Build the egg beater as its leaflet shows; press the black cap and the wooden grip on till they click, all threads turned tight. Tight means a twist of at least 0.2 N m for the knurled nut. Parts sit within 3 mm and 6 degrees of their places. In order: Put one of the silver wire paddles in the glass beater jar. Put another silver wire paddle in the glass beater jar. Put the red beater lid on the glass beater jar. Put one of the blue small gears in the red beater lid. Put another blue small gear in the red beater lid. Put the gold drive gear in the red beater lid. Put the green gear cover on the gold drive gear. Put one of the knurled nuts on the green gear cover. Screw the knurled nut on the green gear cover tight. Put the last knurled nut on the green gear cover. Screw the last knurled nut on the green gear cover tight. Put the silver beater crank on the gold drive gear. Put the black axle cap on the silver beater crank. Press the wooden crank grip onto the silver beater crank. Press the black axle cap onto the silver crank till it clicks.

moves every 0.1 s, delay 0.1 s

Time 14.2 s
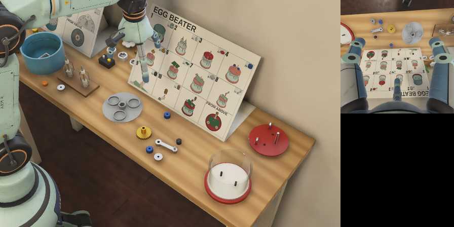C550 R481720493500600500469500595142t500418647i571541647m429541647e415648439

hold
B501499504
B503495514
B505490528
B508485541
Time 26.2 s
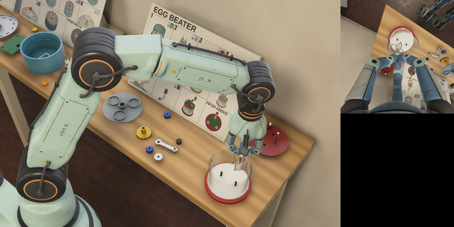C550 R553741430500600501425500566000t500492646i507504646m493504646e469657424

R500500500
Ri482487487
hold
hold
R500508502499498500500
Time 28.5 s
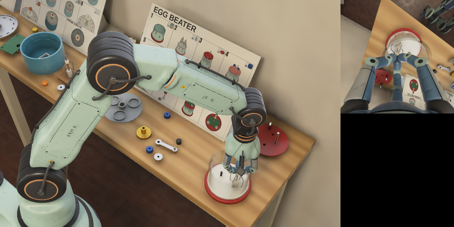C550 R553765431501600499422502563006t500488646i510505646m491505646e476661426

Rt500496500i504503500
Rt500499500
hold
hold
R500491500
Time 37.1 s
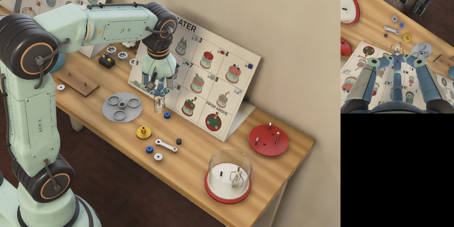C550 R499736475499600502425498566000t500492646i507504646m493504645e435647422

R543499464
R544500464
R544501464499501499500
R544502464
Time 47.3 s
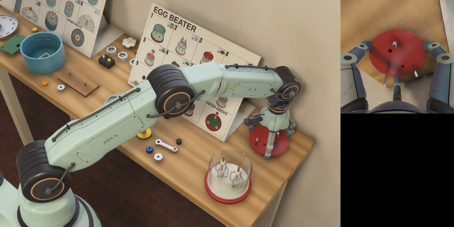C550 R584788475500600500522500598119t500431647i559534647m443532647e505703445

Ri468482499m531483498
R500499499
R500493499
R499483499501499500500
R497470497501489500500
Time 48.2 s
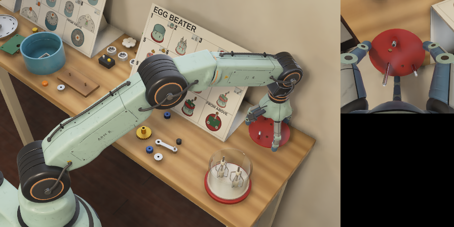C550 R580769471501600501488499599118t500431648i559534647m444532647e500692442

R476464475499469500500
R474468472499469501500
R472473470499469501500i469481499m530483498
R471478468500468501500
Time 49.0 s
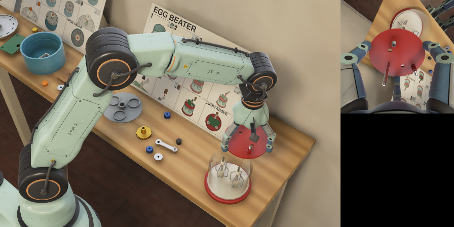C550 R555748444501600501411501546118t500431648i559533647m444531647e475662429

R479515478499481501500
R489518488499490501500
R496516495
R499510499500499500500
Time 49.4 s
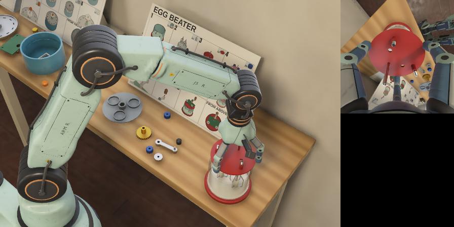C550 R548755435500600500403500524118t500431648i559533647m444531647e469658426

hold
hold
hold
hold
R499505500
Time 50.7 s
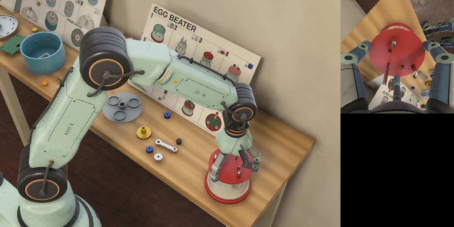C550 R547765436501600500403501524118t500431648i559533647m444531647e472659427

hold
R500500500500500500500t500518501i477485500m522487500
Rt500506501i492495501m508496501
Rt500499500i501501500m499501500
Rt500497500i503502500m497502500
Rt500495500i504503500m496502500
Rt500494500i506504500m492505500
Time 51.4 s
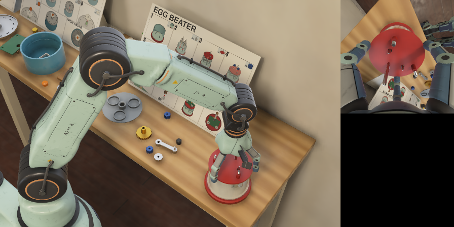C550 R547765436501600500403501524122t500429647i561534647m442533647e472659427

Rt500497500i503502500m494504500
hold
Rt500499500i501501500m498502500
hold
hold
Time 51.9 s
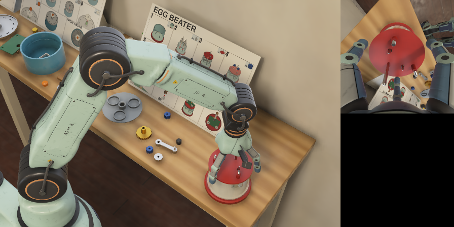C550 R547765436501600500403501524137t500423647i566538647m434538647e472659427

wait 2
R500496500
R500492500t500506500i495497500m504498500
R500488500t500512500i490494500m510495500
R498485499t500511499m509495499
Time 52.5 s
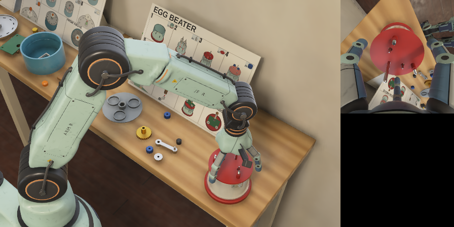C550 R547763436501600500403501524132t500426647i564537647m436537647e471658427

R494483498t500508499i491495499m509495499
R489483498500498500500t500505500i491495500m509494500
R483484497500497501500t500504500i490495500m510494500
R477486497500497501500t500505500i489494500m511494500
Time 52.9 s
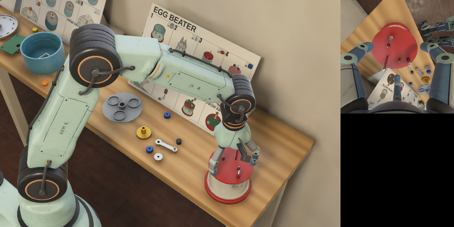C550 R545756435502600500403502523110t500436647i554531647m446531646e466656426

R474489497500497500500t500507500i490494500m510494500
R472493498500497500500t500508500i490494500m510494500
R471496500500496501500t500509500i490494500m510494500
R471497501500496501500t500509500i490494500m510494500
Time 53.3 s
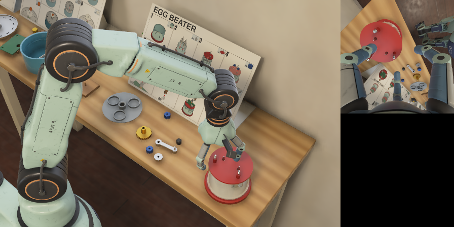C550 R532751434501600500402501517083t500445647i541523647m460523647e452650424

R471499503500497501500t500508500i490494500m510494500
R471501504500497500500t500511500i489494500m510494500
R472503506500497500500t500512500i489494500m511494500
R472505508500496501500t500512500i491495500m509495500
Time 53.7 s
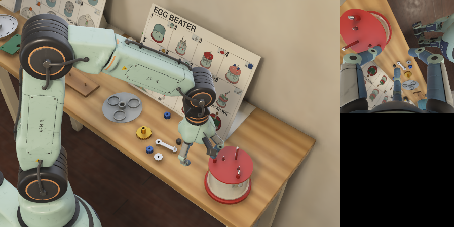C550 R521751435501600500401501513061t500454647i530517647m470517647e444648424

R473506510500496501500t500513500i495497500m505497500
R474507511500497501500t500513500i497498500m503498500
R476508513500497501500t500504499i495497498m505497498
R477509515500496500500t500509496i487492494m514492494
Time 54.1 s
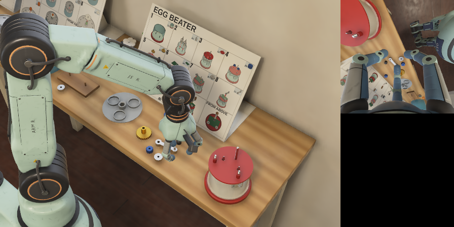C550 R508754439501600500400501508038t500470647i522513647m478513647e435647422

R478511516500496500500t500504499i496498499m504498499
R480512517500497501500t500510498i492495497m508495497
R482513519501497501500t500499502i507504503m492504503
R484513520501497500500
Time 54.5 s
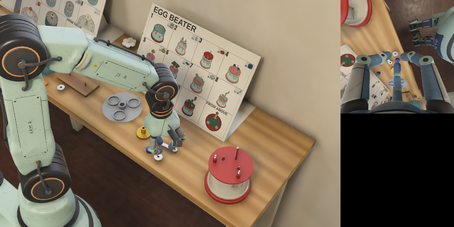C550 R498759447501600499400501502018t500480645i513508644m487508644e432646420

R486514520500497500500
R487516521500496501500
R489517522501496501500
R491518522501497500500
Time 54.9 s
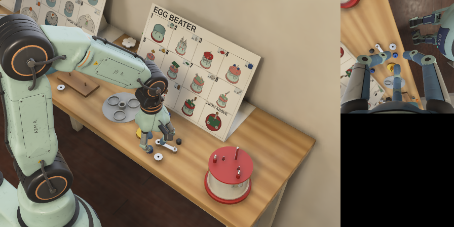C550 R492765454500600499400500497031t500476646i520512646m479512646e434647421

R494518519501498500500
R496518516501498500500
R498517511
R498515507
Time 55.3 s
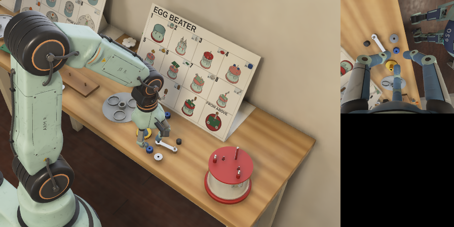C550 R489774464500600500400500493032t500476647i521512646m479512646e442649428

R499511503
R500508500
hold
hold
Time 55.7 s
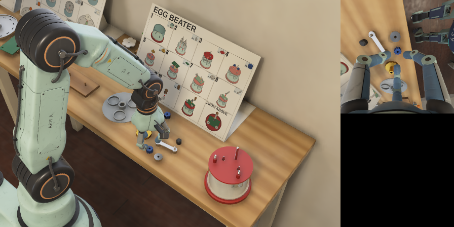C550 R489778465500600500400500493032t500476647i521512646m479512646e445649430

hold
hold
hold
R499510501
R498519501
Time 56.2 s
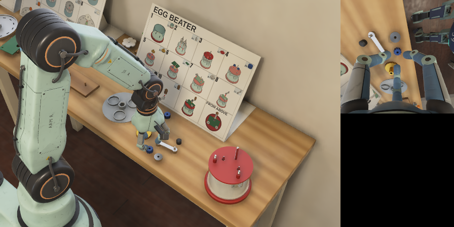C550 R489779465501600500400501493032t500476647i521512646m479512646e446650431

R499521501
R500518501t500506500i495498500m505498500
R500513500t500503500i499499500m501500500
R500506500t500506498i492495497m508496497
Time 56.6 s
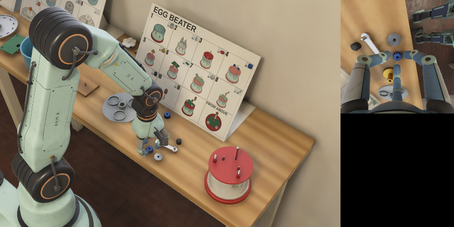C550 R488787465500600500400500493031t500477647i520512646m479512646e450652435

Rt500505500i496498500m504498500
hold
Ri499499502
Rt500503501i497498501m503498501
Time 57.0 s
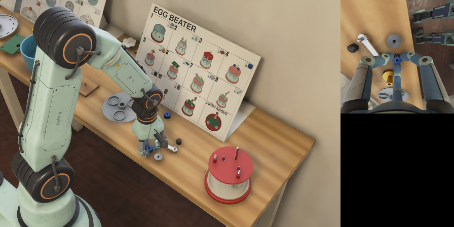C550 R488788465500600500400500493019t500483646i515509646m484509646e451653436

Rt500502499i498498499m502499499
Rt500508496i490494494m510494495
Rt500513492i484491489m516491489
Rt500513493m516491490
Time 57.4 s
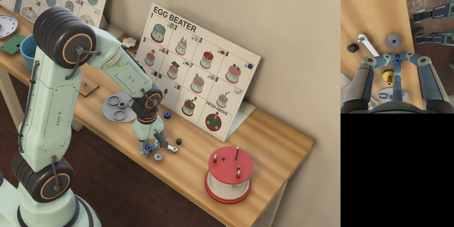C550 R488788465501600500400501493015t500485646i513507646m486508646e451653436

R500499500t500514493i483490489m517490489
R501492499
R503482498500501500500
R511472493500506500500t500514493
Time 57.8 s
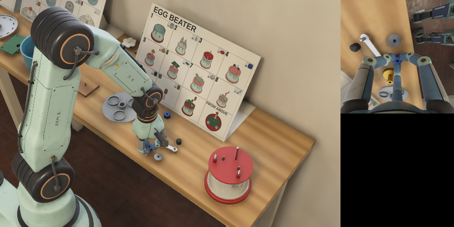C550 R488786465500600500400501493013t500486646i513507645m487508645e450652435

R520466489500512500500
R528463485500516500500
R533465483500517500500
R536467481499518500500
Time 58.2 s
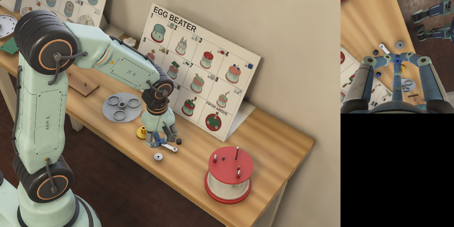C550 R498771460501600501401501512013t500486646i513507645m487508645e444649428

R537469480499518500500
R538471480500518500500
R539473479500518500500
R540475478499517500500
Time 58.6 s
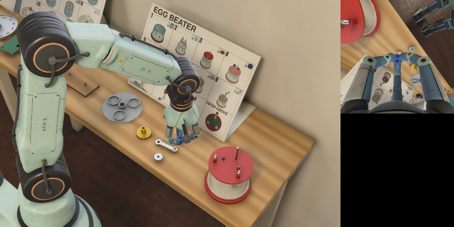C550 R517756450500600501409500542013t500486646i513507645m487508645e446649426

R541477478499517500500
R541480478500518500500
R542483477500518499500
R544487476499518499500
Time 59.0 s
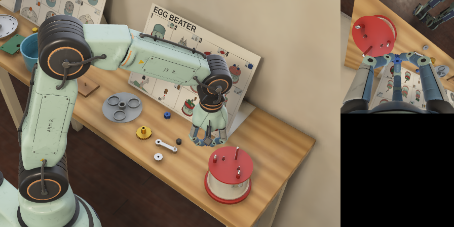C550 R535746440500600501424499565013t500486646i513507645m487508645e456652426

R543494477499517500500
R536506481500513500500
R526516486500509499500
R514519492500505499500
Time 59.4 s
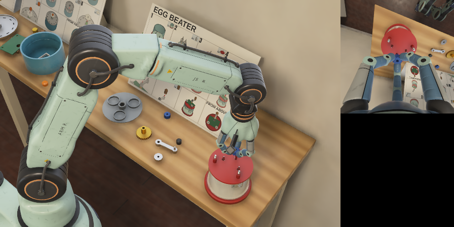C550 R550747432500600501437499578013t500486646i513507645m487508645e467656425

R505517497
R500511500
hold
hold
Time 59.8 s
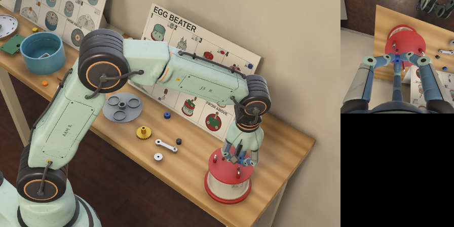C550 R552753431500600501440499580013t500486646i513507645m487508645e472659425

hold
hold
R500507499498501500500
R501515499497503499500
R501517500498503499500
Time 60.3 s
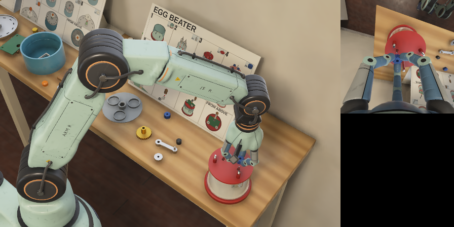C550 R552754431501600500440501580013t500486646i513507645m487508645e472659425

R500515500
R500514500
R500512500
R500506500
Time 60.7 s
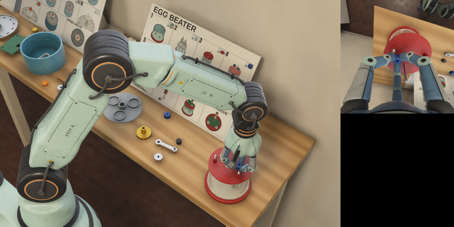C550 R553761431501600498442502582013t500486646i513507645m487508645e474660426

R500501500
Rt500514492i483491490m516489490
hold
Rt500511495i487493493m512492493
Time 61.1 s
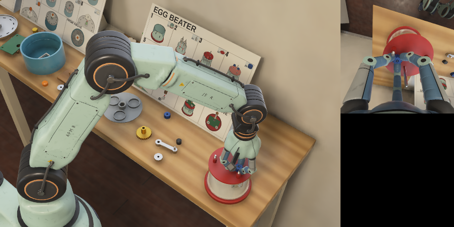C550 R553762431502600498442502582013t500486646i513507645m487508645e475661426

Rt500504499i495497498m505497498
R500499500t500499500i501500500m499501500
Rt500497500i503501500m498502500
Rt500495500i504502500m496503500
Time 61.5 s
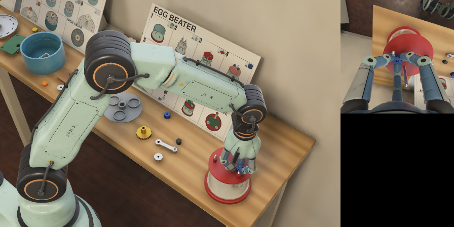C550 R553762431502600498442502582015t500485646i513508646m486508646e475661426

Rt500496500
Rt500496500i503502500m498501500
Rt500497500m499500500
Ri502502500m499500500
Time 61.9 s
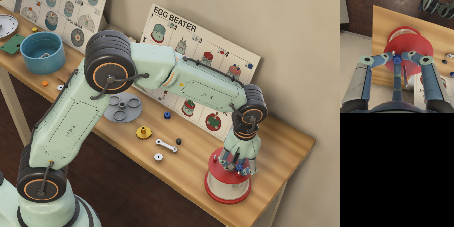C550 R553762431502600498442502582026t500479646i518510646m482511646e475661426

Ri502501501m498501501
Rt500499501
hold
Rt500499500
R500499500
R500490500
R500480501t500498500i501501500m498501500
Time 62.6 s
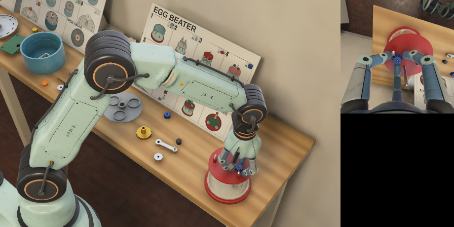C550 R553760431502600498442502582030t500477646i520511647m480511646e474660426

R498469502
R496463506500502500500
R489468516500509500500
R480477528500515501500
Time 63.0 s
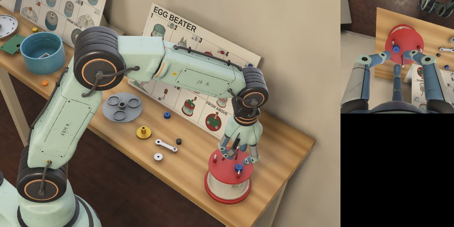C550 R551748433502600498445503583033t500475647i521512647m479512646e469658425

R473488538500519500500
R470498543501521500500
R469506544501522500500
R470510543501522500500
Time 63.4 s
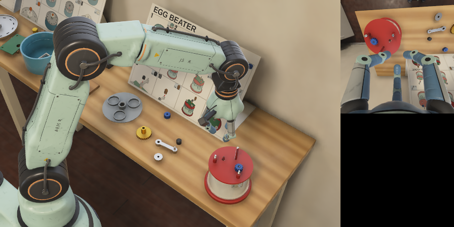C550 R537744452502600498476503597033t500475647i521512647m479512646e458653429

R469514544502522500500
R470516543502522500500
R470518542501522501500
R470520542501522501500
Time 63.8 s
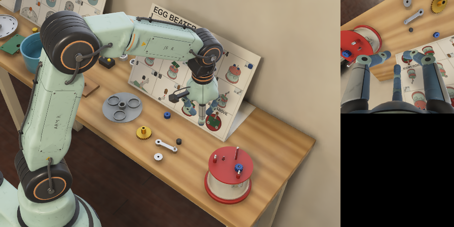C550 R525750468502600498506502600033t500475647i521512647m479512646e454653432

R471523541502522500500
R471525540502522500500
R472527539502522500500
R474530537502522501500
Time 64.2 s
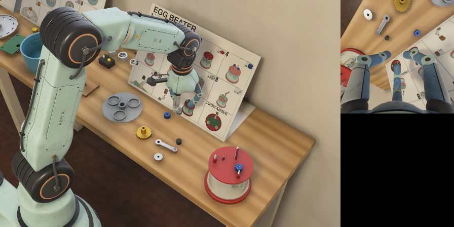C550 R510762488501600499542500591033t500475647i521512647m479512646e454655439

R477533533501519501500
R481534527501515500500
R488530517501509500500
R495521507
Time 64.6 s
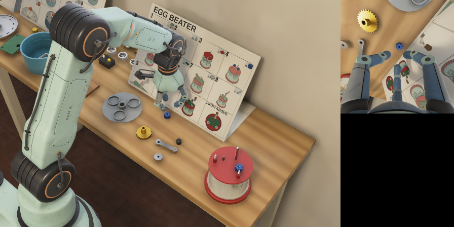C550 R502774500501600499561500579033t500475647i521512647m479512646e457659447

R499511502
R500504500501500500500
hold
hold
